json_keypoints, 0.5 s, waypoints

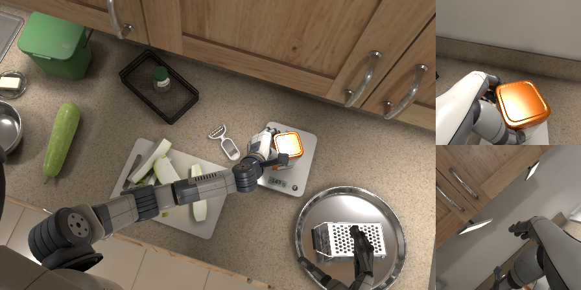R 499 -48 457, -1 99 -14, 99 3 13, 96, tips 15 -12 123, 21 106 124, 4 106 125, -13 107 122, -28 104 102. L 622 243 141, 63 -20 -75, -30 -95 0, 68, tips 15 -4 125, 20 -88 125, 4 -87 126, -12 -84 122, -27 -84 109. Camera 231 -29 1281, 19 30 -93, 89 -46 4
{"right": {"points": [499.5, -167.3, 473.9, 441.1, -50.0, 449.5, 556.1, -47.0, 464.0], "thumb": [14.9, -12.0, 123.1], "index": [21.1, 105.6, 124.2], "middle": [3.9, 106.3, 125.3], "ring": [-12.5, 106.7, 121.6], "little": [-28.1, 104.3, 102.2]}, "left": {"points": [547.0, 266.6, 231.6, 608.9, 200.9, 141.1, 635.2, 284.8, 140.9], "thumb": [14.9, -4.4, 124.8], "index": [20.5, -87.8, 125.3], "middle": [4.0, -86.8, 125.6], "ring": [-12.4, -83.6, 121.9], "little": [-27.1, -83.6, 109.0]}}

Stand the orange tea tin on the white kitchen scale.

{"right": {"points": [499.3, -167.3, 473.7, 440.8, -50.0, 449.3, 555.8, -47.0, 463.9]}, "left": {"points": [577.1, 289.3, 230.3, 640.6, 229.4, 140.2, 664.0, 298.8, 140.2], "thumb": [16.2, -32.1, 122.3], "index": [20.1, -69.8, 124.3], "middle": [4.0, -76.8, 123.6], "ring": [-12.4, -79.6, 120.9], "little": [-27.0, -83.5, 109.0]}}
